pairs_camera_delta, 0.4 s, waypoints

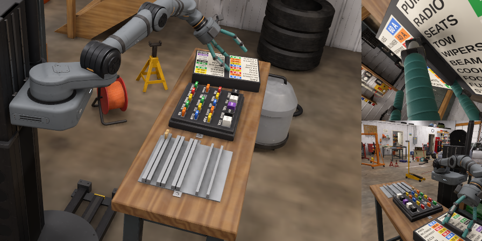R 223 -258 1964, 69 64 34, -72 54 44, 105. Base. Camera 927, 11 -83 -55

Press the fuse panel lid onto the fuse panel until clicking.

position x=+2 y=-13 z=-9 rotation rx=+0.0 ry=-0.4 rz=-0.2 grip=-10 | base forward=+0 left=+0 turn_left=+0.0
